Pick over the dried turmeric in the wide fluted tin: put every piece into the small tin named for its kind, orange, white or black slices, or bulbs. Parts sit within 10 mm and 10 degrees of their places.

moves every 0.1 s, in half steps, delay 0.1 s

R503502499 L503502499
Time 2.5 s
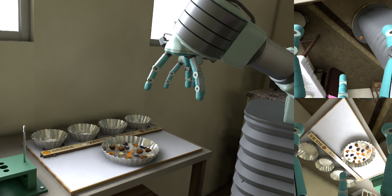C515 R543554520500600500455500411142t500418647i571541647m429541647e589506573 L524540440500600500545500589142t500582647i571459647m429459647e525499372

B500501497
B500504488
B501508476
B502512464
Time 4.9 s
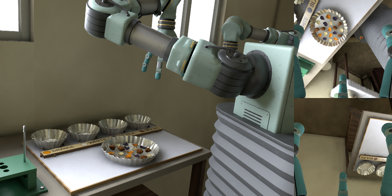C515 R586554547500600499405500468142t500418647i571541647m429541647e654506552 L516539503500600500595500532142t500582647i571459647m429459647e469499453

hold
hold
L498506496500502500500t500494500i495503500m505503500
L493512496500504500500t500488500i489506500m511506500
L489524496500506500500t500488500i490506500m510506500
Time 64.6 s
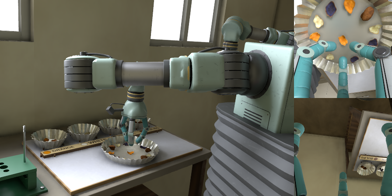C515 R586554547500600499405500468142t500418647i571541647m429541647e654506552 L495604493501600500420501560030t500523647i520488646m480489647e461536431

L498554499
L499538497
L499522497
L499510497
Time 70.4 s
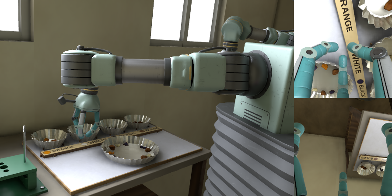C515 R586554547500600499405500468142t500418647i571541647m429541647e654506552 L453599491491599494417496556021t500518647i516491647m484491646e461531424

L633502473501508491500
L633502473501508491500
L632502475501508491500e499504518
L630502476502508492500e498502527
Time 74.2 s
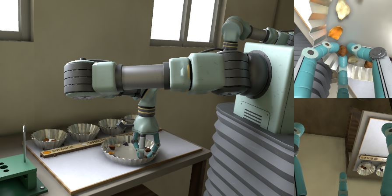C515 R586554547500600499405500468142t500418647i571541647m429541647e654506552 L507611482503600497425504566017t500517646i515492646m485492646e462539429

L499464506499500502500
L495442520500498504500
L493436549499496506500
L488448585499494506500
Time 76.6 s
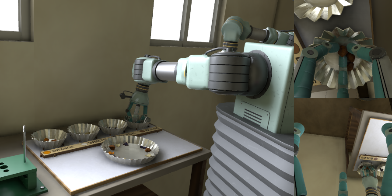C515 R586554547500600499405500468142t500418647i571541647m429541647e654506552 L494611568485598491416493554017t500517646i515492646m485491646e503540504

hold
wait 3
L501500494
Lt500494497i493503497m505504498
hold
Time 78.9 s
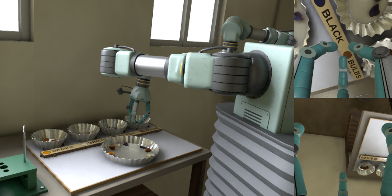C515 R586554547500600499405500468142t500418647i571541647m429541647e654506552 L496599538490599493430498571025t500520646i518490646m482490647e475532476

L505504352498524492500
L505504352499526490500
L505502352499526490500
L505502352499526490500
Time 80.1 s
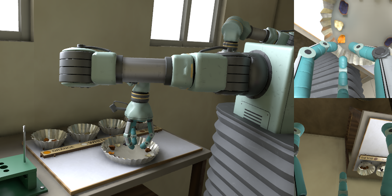C515 R586554547500600499405500468142t500418647i571541647m429541647e654506552 L499599478501600496467504594025t500520646i518490646m482490647e461530421

hold
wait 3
L500504500
hold
L498504499
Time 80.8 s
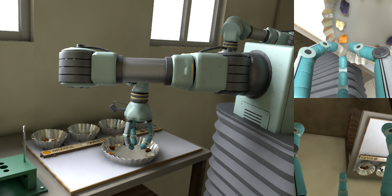C515 R586554547500600499405500468142t500418647i571541647m429541647e654506552 L499599477501600496468504595025t500520646i518490646m482490647e461530420

hold
hold
L499522497i498501499m502501499
L499544497t500496499i494504498m506504498
L500562496t500499500i499501499m502501499
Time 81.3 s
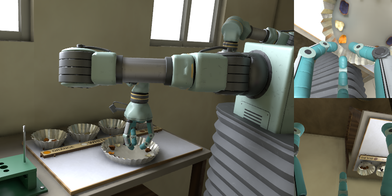C515 R586554547500600499405500468142t500418647i571541647m429541647e654506552 L499600477501600496468504595025t500520646i517490646m482490646e461530420

L499564497t500496499i496503498m505503498
L499552497t500501501i502499501m498499501
L499536497
L498520499i503498502m497498502
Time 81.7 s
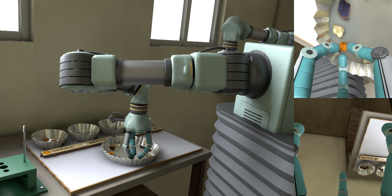C515 R586554547500600499405500468142t500418647i571541647m429541647e654506552 L499610477501600496468505595018t500518646i514492645m486492645e461534422

hold
hold
L499504497
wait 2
Lt500496501i496502501m505503500
Li496502500
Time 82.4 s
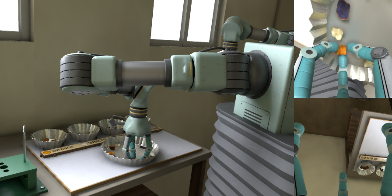C515 R586554547500600499405500468142t500418647i571541647m429541647e654506552 L499611477501600496468504595021t500518646i516491646m483491647e461534422

Lt500495500i495503500
Lt500494499i499500499m500500499
Lt500498499i498501499m502501499
Lt500497499i494503497m507503497
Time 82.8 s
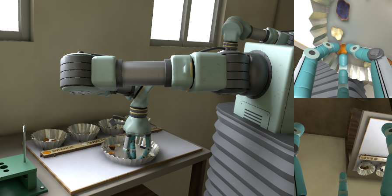C515 R586554547500600499405500468142t500418647i571541647m429541647e654506552 L499611477501600496468504595014t500513647i514492647m486493647e461534422

Lt500497498i490506495m510505496
Lt500496498i492505496m508504496
L499498497i493504497m507503497
L498484496
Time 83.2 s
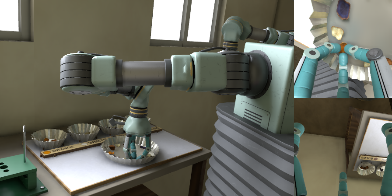C515 R586554547500600499405500468142t500418647i571541647m429541647e654506552 L499611477501600496468504595008t500511646i512494646m489495646e461534422

L488462500498502499500
L469438505498504499500
L437434512498506499500
L403450520498506499500
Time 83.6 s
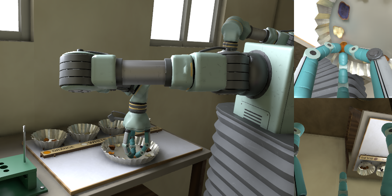C515 R586554547500600499405500468142t500418647i571541647m429541647e654506552 L497606478501600495469505595007t500511646i512494646m491495645e461532421

L376474527496506500500
L362490531496506500500
L357498531496508500500
L356502530497508501500
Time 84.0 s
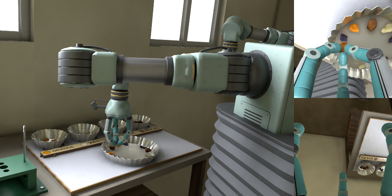C515 R586554547500600499405500468142t500418647i571541647m429541647e654506552 L479599482502600493472507596007t500511646i512495646m491495645e461529418

L357502528497508501500
L357502531497508501500
L357502531e497496565
L357504531497506501500
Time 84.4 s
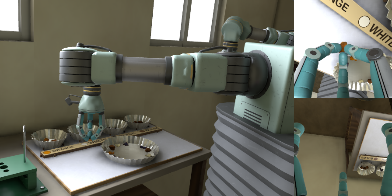C515 R586554547500600499405500468142t500418647i571541647m429541647e654506552 L455599487502600491477509597007t500511646i512495646m491495645e461529423

L363506529497506501500
L374510526497508501500
L386520524
L408540519499506502500
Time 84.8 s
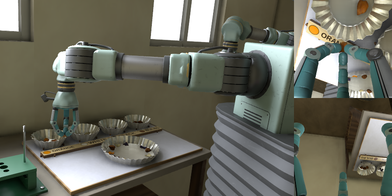C515 R586554547500600499405500468142t500418647i571541647m429541647e655506552 L432599493503599489480511597007t500511646i512495646m491495645e461529436

L433558512499506502500
L462562506
L481552501499504502500
L495532497499502502500
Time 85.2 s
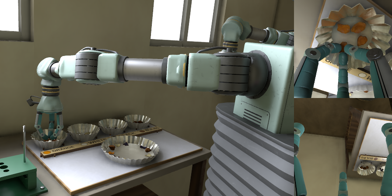C515 R586554547500600499405500468142t500418647i571541647m429541647e655506552 L419607495503599488483512598007t500511646i512495646m491495645e464534451

L499516497
hold
L501504498
hold
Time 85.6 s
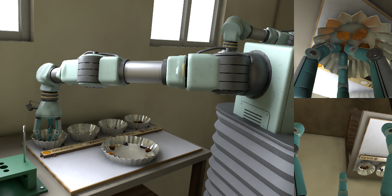C515 R586554547500600499405500468142t500418647i571541647m429541647e655506552 L419611496502599488484512598007t500511646i512495646m491495645e465536453

hold
hold
hold
hold
hold
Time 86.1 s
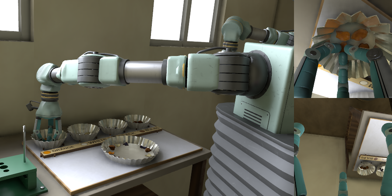C515 R586554547500600499405500468142t500418647i571541647m429541647e655506552 L419611496502599488484512598007t500511645i512494646m491495645e465536453

hold
L501502498i494502497m504502498
L500500500t500501500i498500498m500500499
L500490500t500504501i502498500m496497501
L503476499t500506501i503497500m495496501
L518456497503504499500i504497501m495497501
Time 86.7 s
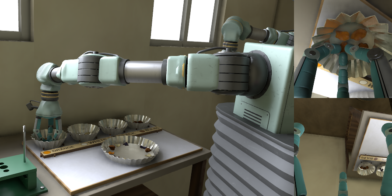C515 R586554547500600499405500468142t500418647i571541647m429541647e655506552 L419610496502599488484512598010t500514646i512494645m489494646e465536453

L537442496503510499500m497498501
L571448497504514498500
L599462500504516498500e487486430
L622482501505516499500e489496436
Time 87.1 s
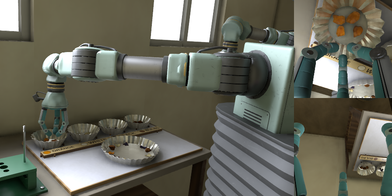C515 R586554547500600499405500468142t500418647i571541647m429541647e655506552 L426601496501599489490511599018t500517646i515491646m485491647e463531445

L629492501505514499500
L633500501505514499500
L635502502504516498500
L635502502504516498500
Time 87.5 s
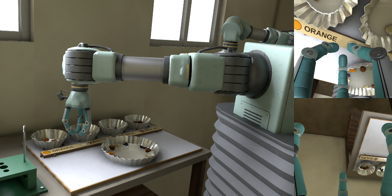C515 R586554547500600499405500468142t500418647i571541647m429541647e655506552 L448599497500600492498508600018t500517646i515491646m485491647e461530433

L634502499504516498500
L633502498504516498500
L633502501504516498500
L632502503504516498500
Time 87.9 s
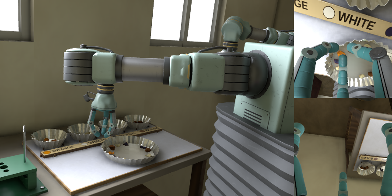C515 R586554547500600499405500468142t500418647i571541647m429541647e654506552 L470599498500600494508506600018t500517646i515491646m485491647e461531431

L632504503504514498500
L629502501505514499500
L625502501505516499500
L611502500505516499500
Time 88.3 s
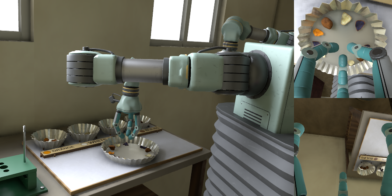C515 R586554547500600499405500468142t500418647i571541647m429541647e654506552 L495599499500600497518503598018t500517646i515491646m485491647e462533438

L593502499504516498500
L568502498503514499500
L547502499503514499500
L524502498503510499500
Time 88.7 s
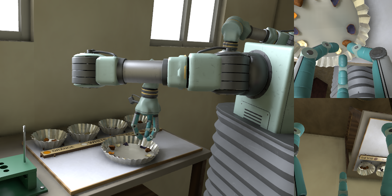C515 R586554547500600499405500468142t500418647i571541647m429541647e654506552 L508599499500600499525501597018t500517646i515491646m485491647e463535444

hold
L502502497
hold
hold
L499522497t500503500i503499500m497498500
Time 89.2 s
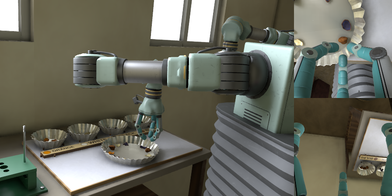C515 R586554547500600499405500468142t500418647i571541647m429541647e654506552 L510599499500600500529500596018t500517646i515491646m485491647e463535446

L499544497
L498562496t500503500
L499566497
L499554497
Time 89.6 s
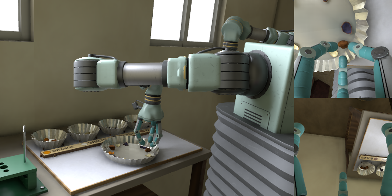C515 R586554547500600499405500468142t500418647i571541647m429541647e654506552 L510606499500600499529500596024t500520647i518490646m483490647e464538446

L499538497
hold
hold
L498504499
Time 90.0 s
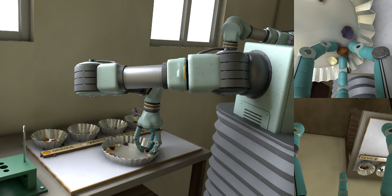C515 R586554547500600499405500468142t500418647i571541647m429541647e654506552 L510612499500600500529500596025t500521646i518490646m483490647e464541446

hold
Lm499500500
hold
Lt500496500i496502500m504503500
hold
Lt500496500
Lt500499500i499500500m501500500
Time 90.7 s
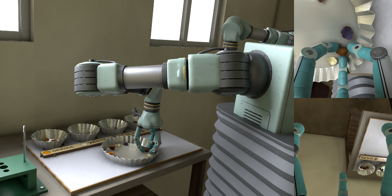C515 R586554547500600499405500468142t500418647i571541647m429541647e654506552 L510611499500600500529500596019t500518647i515491647m485491647e464541446

Lt500497499i496502498m504503498
Lt500494497i492504496m508505496
L499498497
L498486496
L498466503501506498500i493504497m508504496
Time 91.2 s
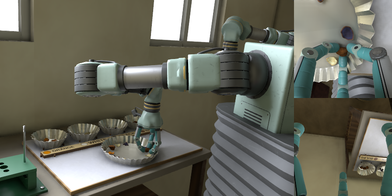C515 R586554547500600499405500468142t500418647i571541647m429541647e654506552 L510611499500600500529500596017t500517646i514492646m485491646e464541447

L495444516500514496500e498462515
L494438543500522496500e503464534
L490446577500524493500e512466560
L488464604500526493500
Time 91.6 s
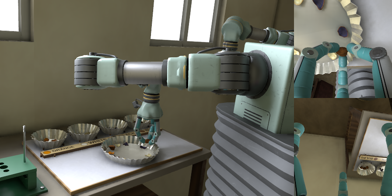C515 R586554547500600499405500468142t500418647i571541647m429541647e654506552 L510603503502600500536499593017t500517646i514492646m485491646e464537448

L487482622501526491500
L486494628502528492500
L485500630502526492500
L483502629503526495500
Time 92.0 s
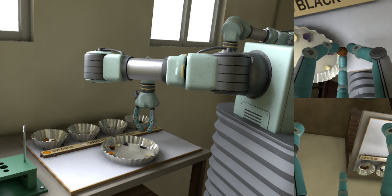C515 R586554547500600499405500468142t500418647i571541647m429541647e654506552 L508599524507600499550498586017t500517646i514492646m485491646e467534461

L483502629504526493500
L483502629504526493500
L485500630504526493500
L484506623504526493500
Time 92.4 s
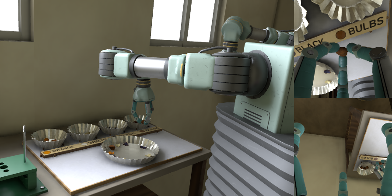C515 R586554547500600499405500468142t500418647i571541647m429541647e654506552 L505599546511599498563494578017t500517646i514492646m485491646e476533477

L487516610504524493500
L487530594504524493500
L490546568504524493500
L493558544505524496500
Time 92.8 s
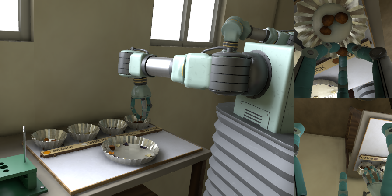C515 R586554547500600499405500468142t500418647i571541647m429541647e654506552 L503603566516599498574490566017t500517646i514492646m485491646e493535497

L495556520504516498500
L497542505
L497524498
hold
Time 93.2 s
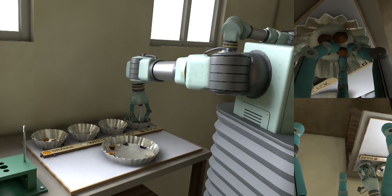C515 R586554547500600499405500468142t500418647i571541647m429541647e654506552 L503610570517599498578488561017t500517646i514492646m485491646e499539501

hold
hold
hold
L501500494
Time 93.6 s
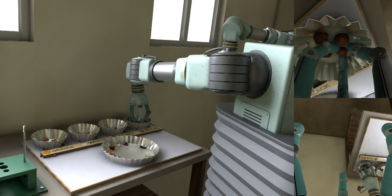C515 R586554547500600499405500468142t500418647i571541647m429541647e654506552 L502611570517599498578488561017t500517646i514492646m485491646e499540501

hold
Lt500496499i495502498m505503498
Lt500499499i499501499m502501499
L498500496t500501500i501500500m499500500
L498494496t500502500i502499500m498499500
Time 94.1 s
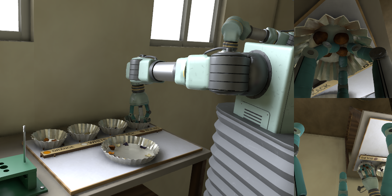C515 R586554547500600499405500468142t500418647i571541647m429541647e654506552 L502611569517599498578488561018t500517646i514492646m485491646e499540501

L498486496t500502500m498499500
L500476496i501499500
L501468491i502499500
L503454474t500501500i502499500
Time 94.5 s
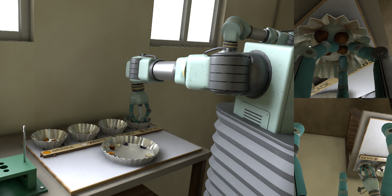C515 R586554547500600499405500468142t500418647i571541647m429541647e654506552 L502609570517599498578488561022t500519646i516491646m483490646e499539501

L505446452501498503500i501499500
L506454418501496505500t500501500i501499500m499499500
L509470392500496507500
L512488375499496506500
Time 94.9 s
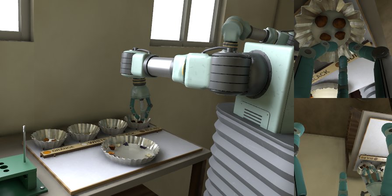C515 R586554547500600499405500468142t500418647i571541647m429541647e654506552 L503601564515599498578489561024t500520646i518490646m482490647e489533494

L514496367499496506500
L515500366500496504500e435506405
L516500364500496504500
L515502366500496504500
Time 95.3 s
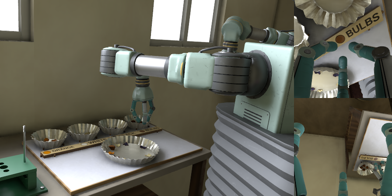C515 R586554547500600499405500468142t500418647i571541647m429541647e654506552 L505599543511599499577492564026t500521646i518490646m482489647e475532476

L515502366499498506500
L514502365499498506500
L514502365499496506500
L514502367500496504500
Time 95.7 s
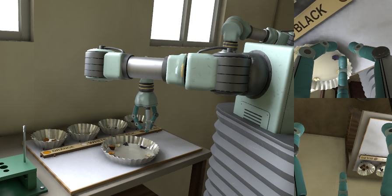C515 R586554547500600499405500468142t500418647i571541647m429541647e654506552 L507599520507600499576495565026t500521646i518490646m482489647e467532460

L513502374500496504500
L511502389500496504500
L509502406499496506500
L508502431499496506500
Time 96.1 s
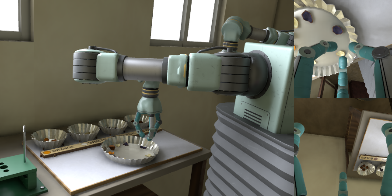C515 R586554547500600499405500468142t500418647i571541647m429541647e654506552 L510599499504600500574497567026t500521646i518490646m482489647e463532445

L505502452500496507500
L503502471
hold
hold
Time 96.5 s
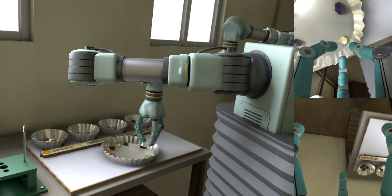C515 R586554547500600499405500468142t500418647i571541647m429541647e654506552 L511599490500600500573500569026t500521646i518490646m482489647e462532439

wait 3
L498500499
hold
hold
L498502499
hold
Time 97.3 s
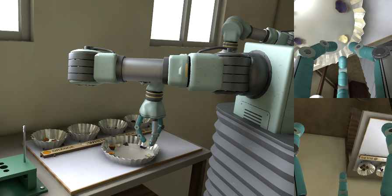C515 R586554547500600499405500468142t500418647i571541647m429541647e654506552 L511599490500600500573500569026t500521646i518490646m482489647e462532439

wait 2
L499524497
L499544497t500497499i496502498m505503498
L498564496t500499500i498500500m502501500
L498566496t500498499i497501499m504502499
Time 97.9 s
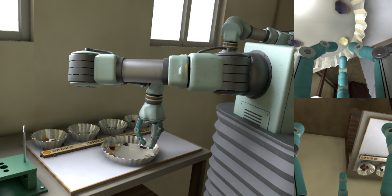C515 R586554547500600499405500468142t500418647i571541647m429541647e654506552 L511603490500600500573500569022t500519646i517491646m483490646e462533439

L498554496t500495499i494503498m506503498
L499538497t500500501i500501500m501500500
L499520497t500497500i497502499m504502499
Lt500503501i503498502m496498502
